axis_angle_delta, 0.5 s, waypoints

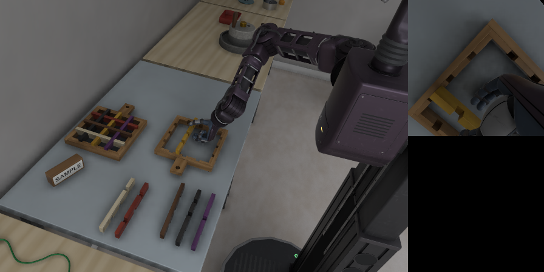R 480 -166 892, 92 -7 -39, -39 2 -92, 38, tips 11 13 104, 18 63 105, 4 63 105, -8 34 49, -17 29 51. Base. Camera 309 688 1653, 11 -73 -67, -96 -24 10

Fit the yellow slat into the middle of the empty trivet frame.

position: -0.8 0.2 5.0; rotation: -0.03 0.32 -0.95 4.5; gripper: 3.7; thumb: 0.0 0.0 0.0; index: 0.1 0.0 0.0; ring: 0.0 0.0 0.0; little: 0.0 0.0 0.0
base: 0.0 0.0 0.0
